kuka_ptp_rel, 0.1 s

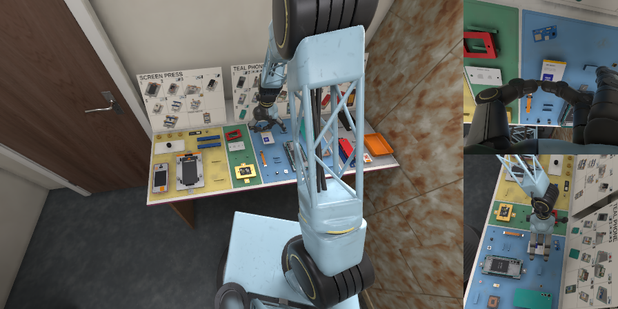R joints -30 35 -16 111 12 36 72, 648 163 76, 1 -4 -100, 41 -91 4, 4, tips 0 -17 158, 30 109 169, 0 11 160, -30 108 169. Torso joints 530. Camera 8 215 816, 53 9 -84, 17 -99 0

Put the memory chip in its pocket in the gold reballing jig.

PTP_REL {A1 -0.46, A2 -1.12, A3 1.56, A4 1.85, A5 -1.99, A6 -1.21, A7 -4.05}
GRIP(0.0)
